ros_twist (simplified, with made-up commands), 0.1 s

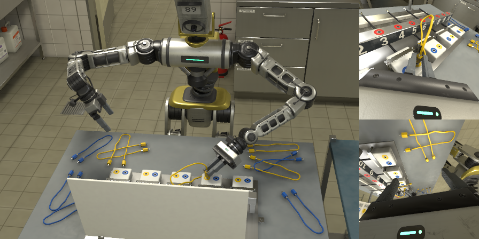R 380 -319 203, -8 47 -88, -98 -18 0, 110. L 504 96 77, 58 -69 -43, -76 -65 1, 15. Base. Camera 1820 221 1240, -81 -14 -57, -15 99 -4

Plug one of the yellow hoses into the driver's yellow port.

right_twist: {linear: {x: 0.000, y: 0.000, z: 0.000}, angular: {x: 0.00, y: 0.00, z: 0.00}}
right_gripper: {position: 0.110}
left_twist: {linear: {x: 0.000, y: -0.002, z: -0.028}, angular: {x: 0.00, y: 0.00, z: 0.00}}
left_gripper: {position: 0.000}
cmd_vel: {linear: {x: 0.000, y: 0.000}, angular: {z: 0.00}}
